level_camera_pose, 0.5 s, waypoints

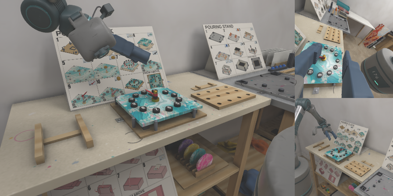R -11 93 496, 86 47 19, 29 -17 -94, 60. Base. Camera 280, -1 39 92, 100 2 0
R497523374586547519529483406060 B500500500

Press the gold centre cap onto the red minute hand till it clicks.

done
